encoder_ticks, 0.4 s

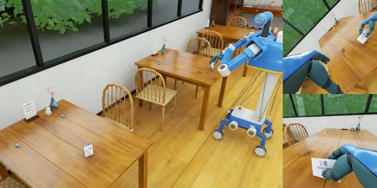R joints 52 65 -88 90 -114 -1 -114, 587 -189 69, 0 67 -74, 100 0 0, 25, tips 15 25 125, 21 62 125, 4 67 125. L joints 34 39 -43 140 24 -109 67, 431 94 224, 0 0 -100, -100 0 0, 96, tips 15 12 123, 21 -106 124, 4 -106 125. Torso joints 595. Base. Camera -334 2625 1235, 51 -70 -49, -81 -59 0
2639,2784,1044,3076,755,2037,754,25,15,25,125,21,62,125,4,67,125,2431,2496,1564,3642,2317,805,2816,96,15,12,123,21,-106,124,4,-106,125,595,0,0,2048

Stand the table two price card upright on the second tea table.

2683,2736,858,2978,728,1763,913,10,15,37,122,21,57,124,4,64,125,2431,2496,1564,3642,2316,805,2816,96,15,12,123,21,-106,124,4,-106,125,595,0,0,2048
